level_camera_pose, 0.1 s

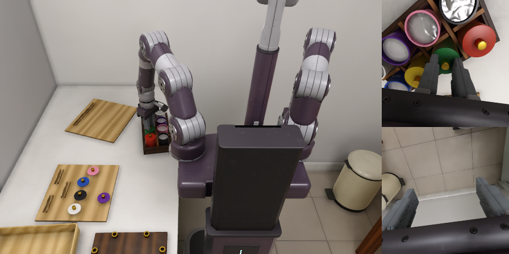R 457 960 1045, 0 100 0, -100 0 -1, 94. L -182 980 1103, 0 100 -1, -59 -1 -81, 24. Base. Camera 1072, 1 67 74, 100 -1 0
R614740511500600500400500499094 L455745526500600499441499419024 B500500500

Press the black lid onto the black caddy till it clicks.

L452740522500600499441499419024
